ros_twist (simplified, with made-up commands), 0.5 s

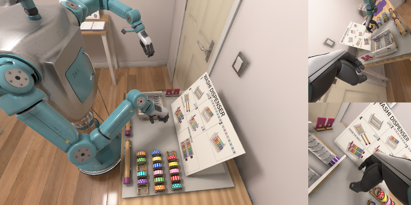R 509 -123 89, 1 -5 -100, 99 12 0, 32, tips 16 14 125, 15 78 125, 6 44 74. L 430 293 215, 17 2 -99, -66 75 -10, 16, tips 16 -31 124, 24 -62 125, 6 -62 125. Base. Camera 470 -543 760, 1 63 -78, 100 2 4

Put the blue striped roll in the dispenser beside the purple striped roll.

right_twist: {linear: {x: -0.002, y: -0.236, z: 0.001}, angular: {x: 0.05, y: 0.00, z: 0.00}}
right_gripper: {position: 0.031}
right_thumb: {thumb_x: 0.000, thumb_y: 0.000, thumb_z: 0.000}
right_index: {index_x: 0.000, index_y: 0.000, index_z: 0.000}
right_middle: {middle_x: 0.000, middle_y: 0.000, middle_z: 0.000}
left_twist: {linear: {x: 0.000, y: 0.000, z: 0.000}, angular: {x: 0.00, y: 0.00, z: 0.00}}
left_gripper: {position: 0.016}
left_thumb: {thumb_x: 0.000, thumb_y: 0.000, thumb_z: 0.000}
left_index: {index_x: 0.000, index_y: 0.000, index_z: 0.000}
left_middle: {middle_x: 0.000, middle_y: 0.000, middle_z: 0.000}
cmd_vel: {linear: {x: 0.000, y: 0.000}, angular: {z: 0.000}}
